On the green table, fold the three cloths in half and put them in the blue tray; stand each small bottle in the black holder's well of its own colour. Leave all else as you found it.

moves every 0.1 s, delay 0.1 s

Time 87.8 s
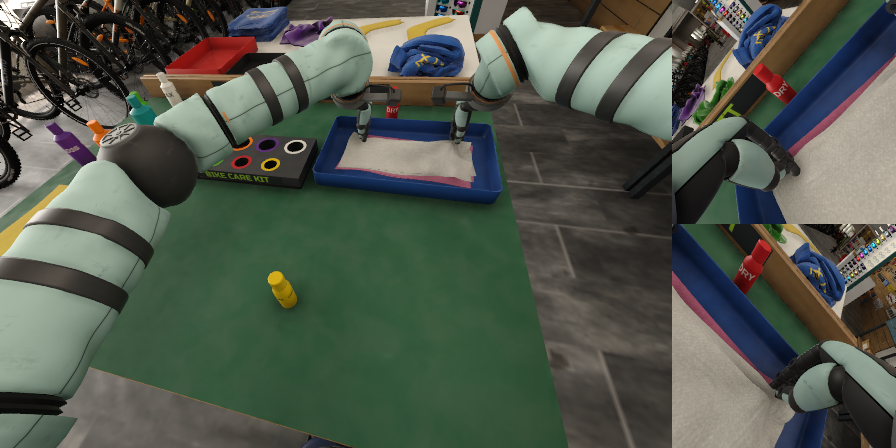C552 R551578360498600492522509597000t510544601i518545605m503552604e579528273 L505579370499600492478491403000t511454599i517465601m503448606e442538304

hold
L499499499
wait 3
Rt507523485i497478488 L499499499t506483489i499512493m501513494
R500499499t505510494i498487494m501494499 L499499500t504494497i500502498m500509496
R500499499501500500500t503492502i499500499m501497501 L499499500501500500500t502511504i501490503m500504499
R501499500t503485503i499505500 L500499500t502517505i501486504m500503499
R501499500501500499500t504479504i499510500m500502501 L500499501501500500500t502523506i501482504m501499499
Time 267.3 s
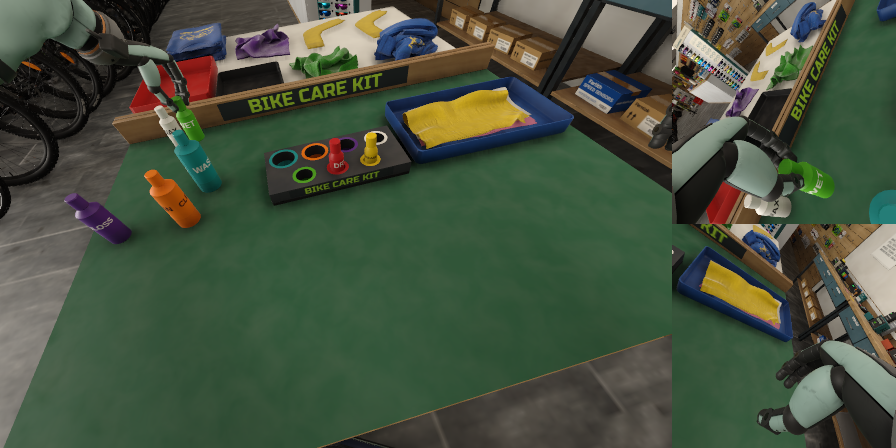C553 R580544302500600500533500594036t513515605i518564606m503564605e619508221 L422550366501600500474501403011t513473604i518449605m503449605e384527279

L541498493500501499500
L538498489
L536497485500501500500
L534498481500502500500
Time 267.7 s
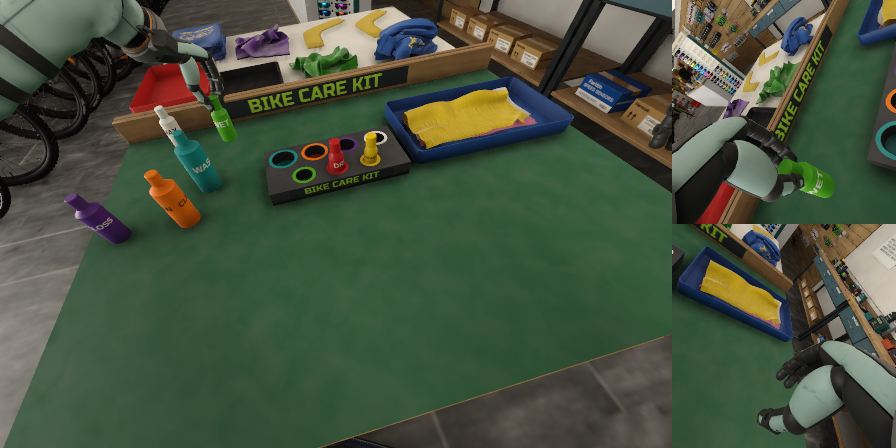C553 R580544302500600500533500594036t513515605i518564606m503564605e619508221 L439550363501600500473501404011t513473604i518449605m503449605e388527283

L533498479
L532498478500501499500e507495505
L532498478
L532498478500501499500
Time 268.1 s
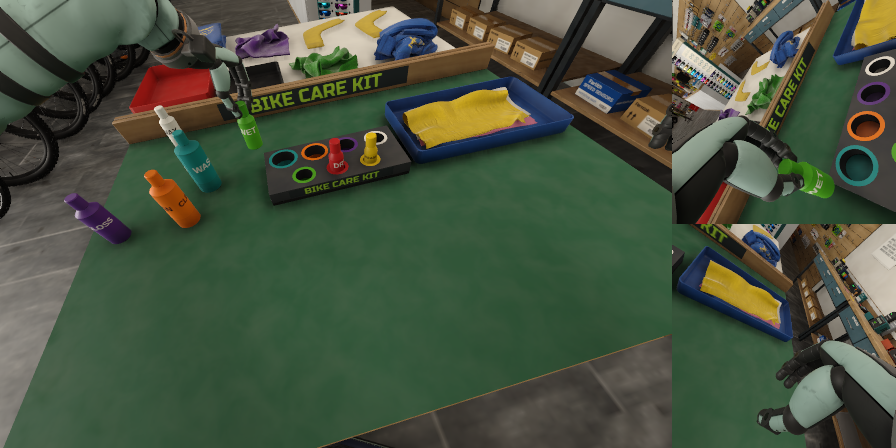C553 R580544302500600500533500594036t513515605i518564606m503564605e619508221 L454550355502600501471501404011t513473604i518449605m503449605e390526285

L532499478t503485495
L531498478499501499500
L531499478
L530500480500501499500
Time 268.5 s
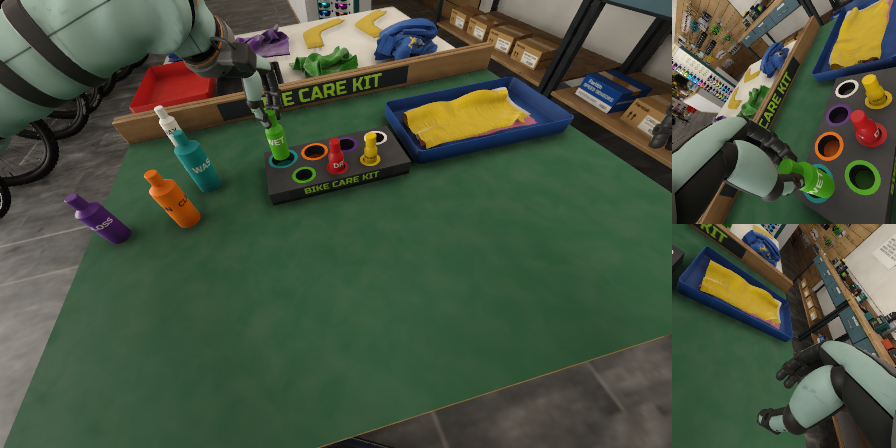C553 R580544302500600500533500594036t513515605i518564606m503564605e619508221 L468550345503600500470501405011t513473604i518449605m503450605e394524288

L520505486
L509509493500501500500
L502508497
L500505499
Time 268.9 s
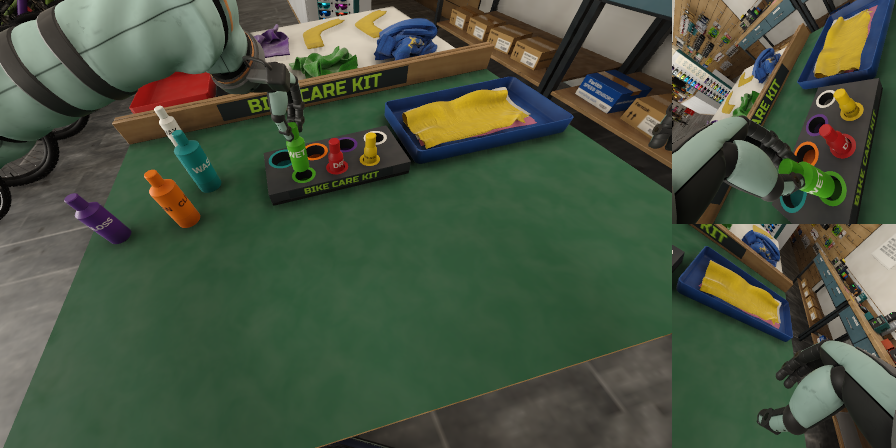C553 R580544302500600500533500594036t513515605i518564606m503564605e619508221 L475553341503600501469501405011t513473604i518449605m503450605e398525291

hold
hold
hold
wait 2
L498498499
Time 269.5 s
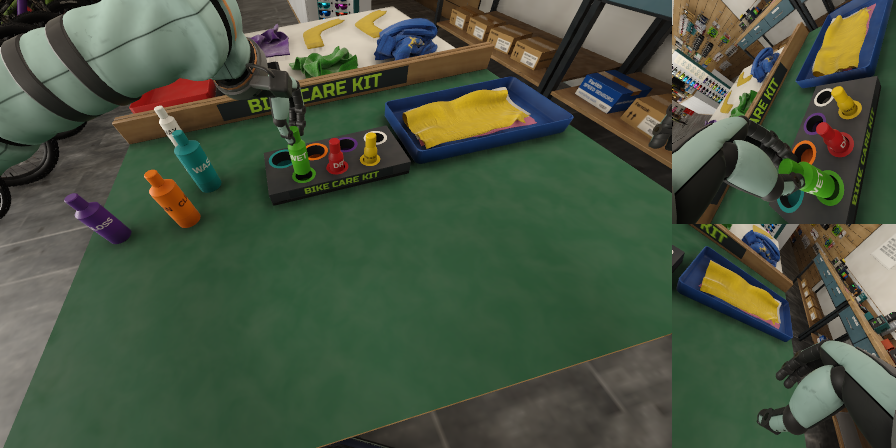C553 R580544302500600500533500594036t513515605i518564606m503564605e619508221 L475554341503600500469501405011t513473604i518449605m503450605e398525291

hold
hold
hold
L501500499
L501501500499500500500
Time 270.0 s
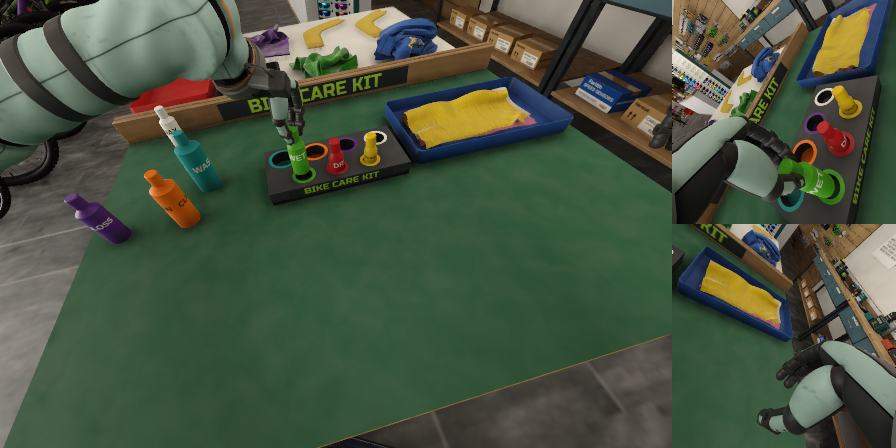C553 R580544302500600500533500594036t513515605i518564606m503564605e619508221 L475554341503600500469501405011t513473604i518449605m503450605e398525291

L501502500
L500502499
L500502499
L499502499
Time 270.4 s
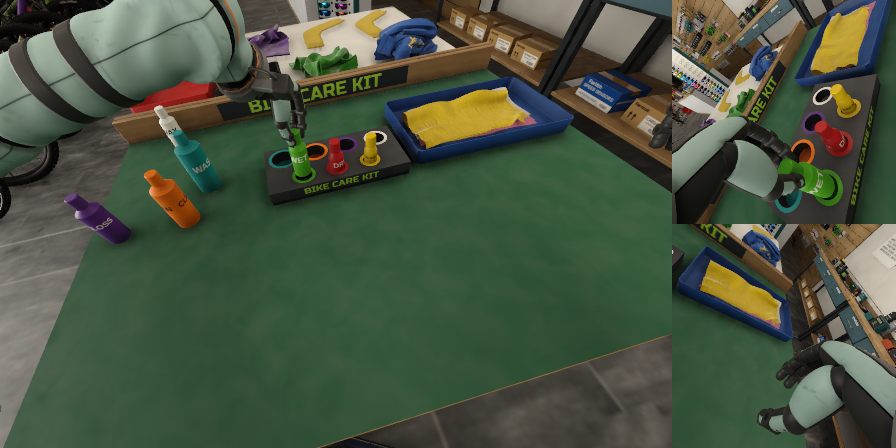C553 R580544302500600500533500594036t513515605i518564606m503564605e619508221 L475556341503600499469500405011t513473604i518449605m503450605e398526291

L499503499
L500504499
L500504499
L500505499
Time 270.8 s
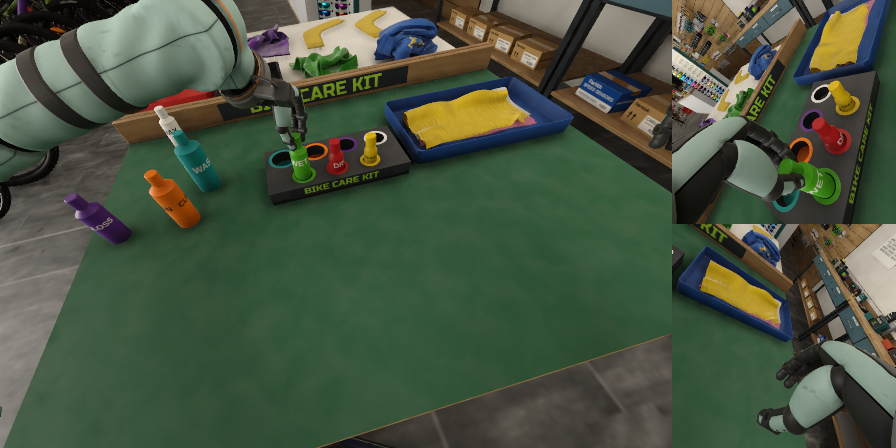C553 R580544302500600500533500594036t513515605i518564606m503564605e619508221 L475558341503600499469500405011t513473604i518449605m503450605e398527291

L500505498
L500505498
L499504499
L499503499
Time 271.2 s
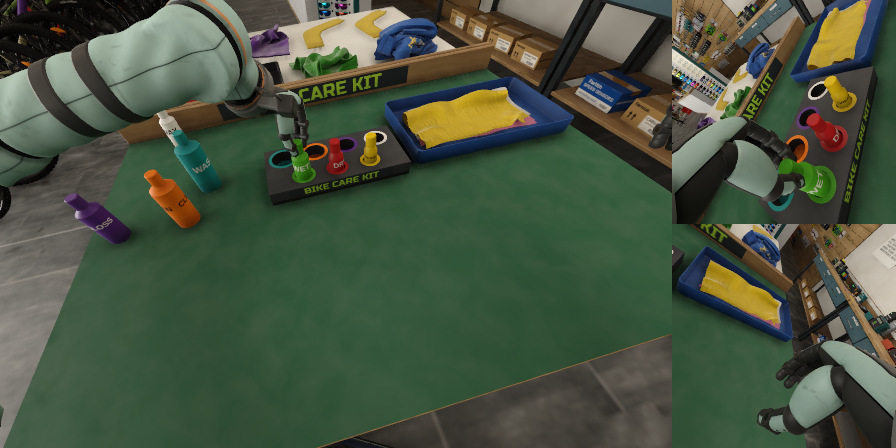C553 R580544302500600500533500594036t513515605i518564606m503564605e619508221 L475561341503600499469500405011t513473604i518449605m503450605e398528291

L500502499
L500501499
hold
L500499499
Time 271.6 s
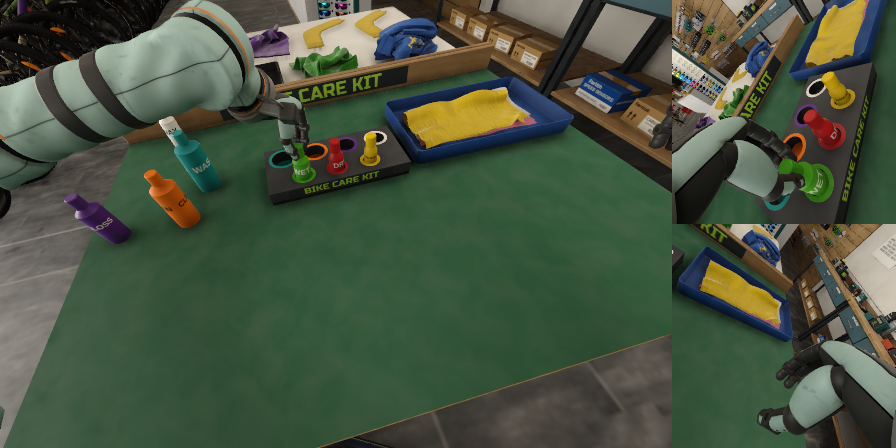C553 R580544302500600500533500594036t513515605i518564606m503564605e619508221 L475562341503600499469500405011t513473604i518449605m503450605e398529291

hold
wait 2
Lt501492498i499506498m500502499
Lt501500500i500501500m500501500
Lt500501500i500499500m500499500
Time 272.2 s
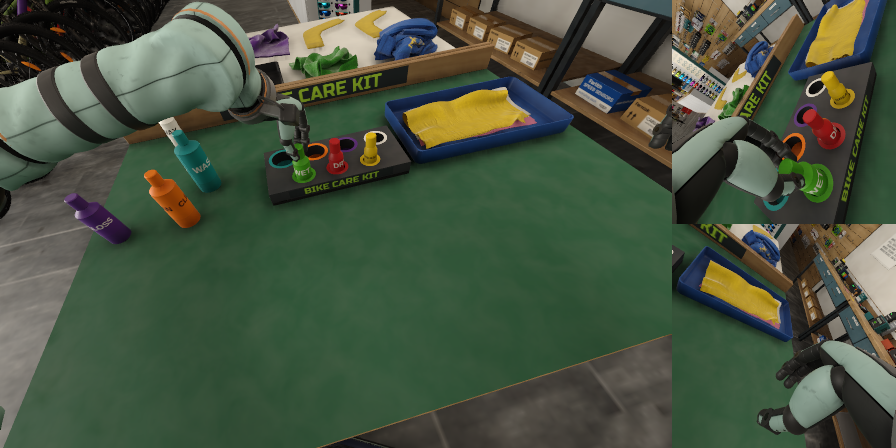C553 R580544302500600500533500594036t513515605i518564606m503564605e619508221 L475563341503600499469500405012t513473605i518448606m503449605e398529291

Lt500501500i500498500m500498500
Lt500501500i500498500m500497500
Lt500502500i500497500m500497500
Lt500508500i500492500m500492500
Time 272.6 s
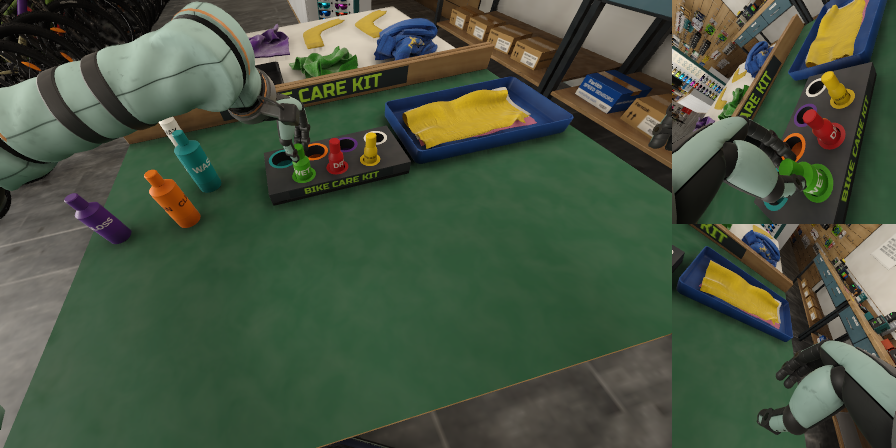C553 R580544302500600500533500594036t513515605i518564606m503564605e619508221 L475563341503600499469500405016t514475605i519446606m503447605e398529291

Lt499508500i500492500m500491500
Li499494500
hold
hold
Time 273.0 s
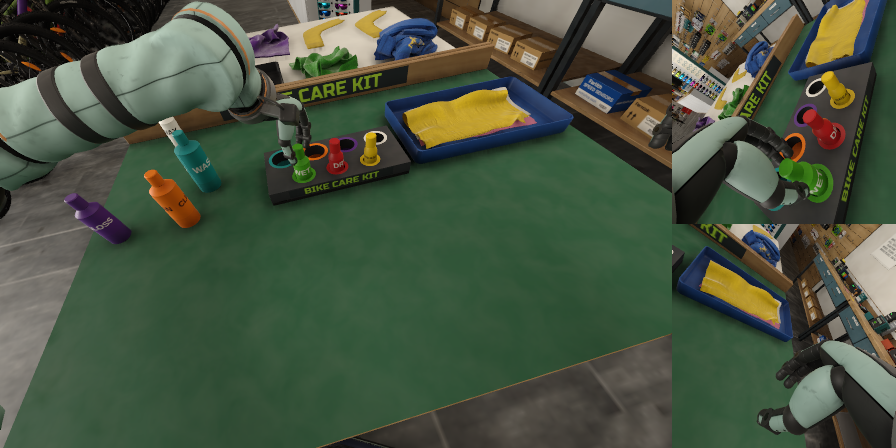C553 R580544302500600500533500594036t513515605i518564606m503564605e619508221 L475563341503600499469500405033t513483605i518438606m503438605e398529291

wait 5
L499496499
L499493499t500501500i500499500m500499500
L500488499
L499483499m500499500
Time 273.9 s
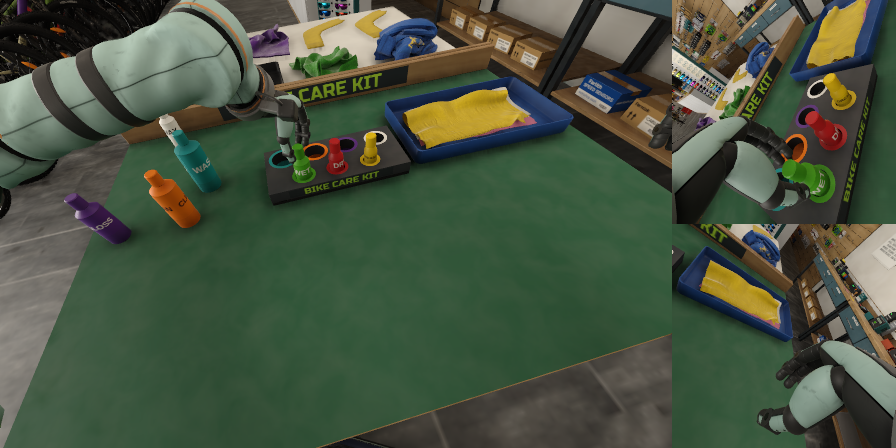C553 R580544302500600500533500594036t513515605i518564606m503564605e619508221 L475561341503600499469500405034t513484605i518437606m503437605e398529291

L495480502500499500500t500502500i500499500m500499500
L489480506500498500500m500499500
L477484514500496500500i500499500m500499500
L466488522501494500500t500501500i500498500m500499500
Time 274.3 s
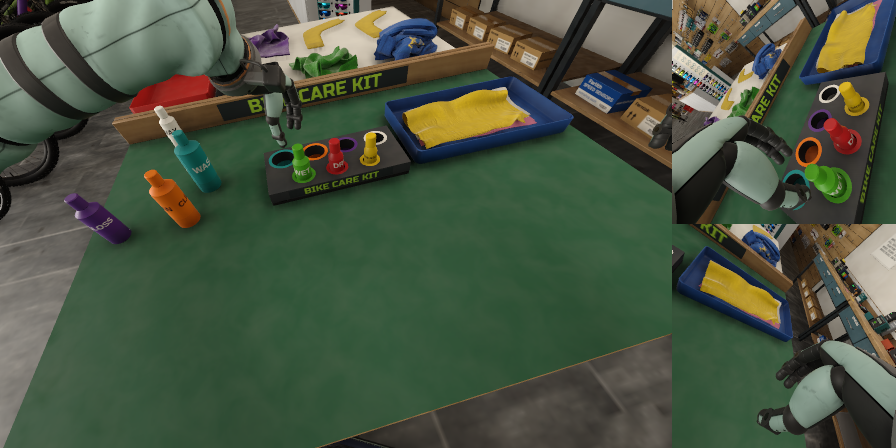C553 R580544302500600500533500594036t513515605i518564606m503564605e619508221 L472553343503600499471500404037t513485605i518436606m503436605e397526291

L461491525500493501500t500501500m500499500
L460492526500493501500t500502500m500498500
L461492526501493501500
L462492525501493501500i500499500
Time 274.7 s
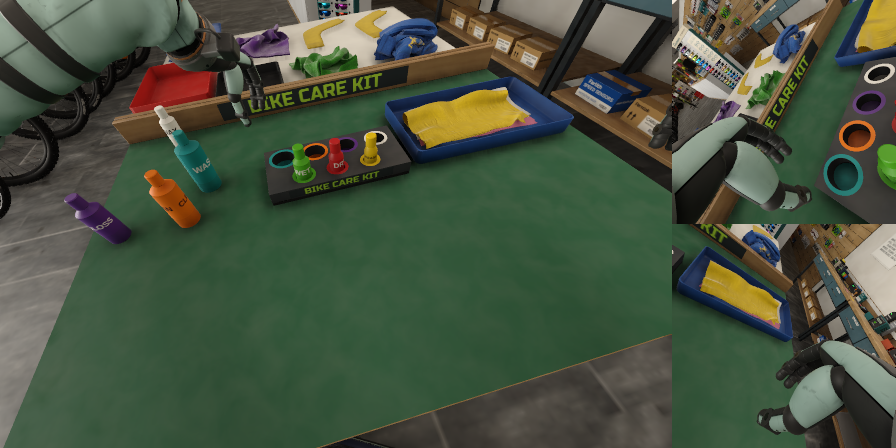C553 R580544302500600500533500594036t513515605i518564606m503564605e619508221 L455550355502600499481500402040t512487605i518435606m503434605e393525287

L461492524501493501500
L460494524500493500500
L459496522500493500500
L459498521501493501500
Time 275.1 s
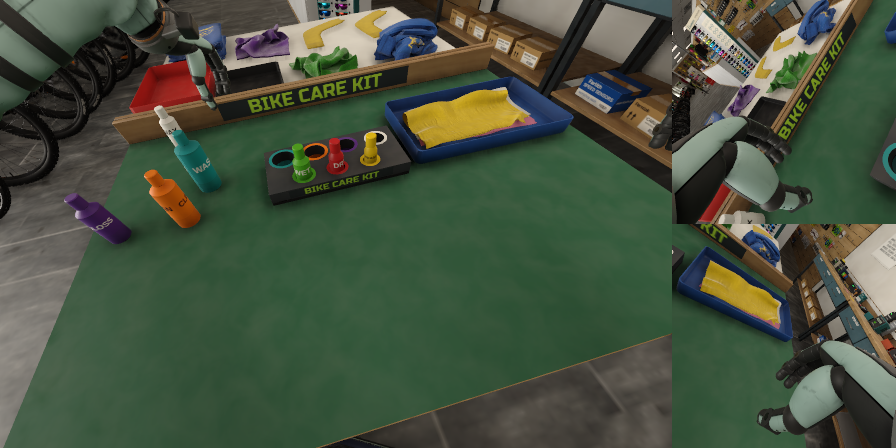C553 R580544302500600500533500594036t513515605i518564606m503564605e619508221 L438548366502600499491499400041t512487605i518434606m503434605e392525286

L458499519501493501500
L458501518501493501500
L457502517501493501500
L458503517501493501500
